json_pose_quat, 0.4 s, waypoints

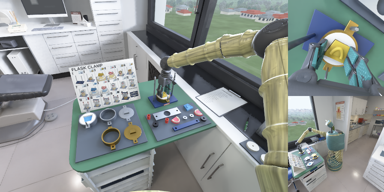R 855 -215 65, 1 0 -100, -49 87 0, 54. Base. Head -5 40. Camera 135 -8 656, 76 -7 -64, -9 -100 0
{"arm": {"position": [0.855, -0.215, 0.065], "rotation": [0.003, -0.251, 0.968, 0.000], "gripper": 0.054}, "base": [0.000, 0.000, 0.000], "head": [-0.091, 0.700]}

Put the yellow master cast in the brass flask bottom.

{"arm": {"position": [0.855, -0.215, 0.064], "gripper": 0.069}, "head": [-0.093, 0.700]}
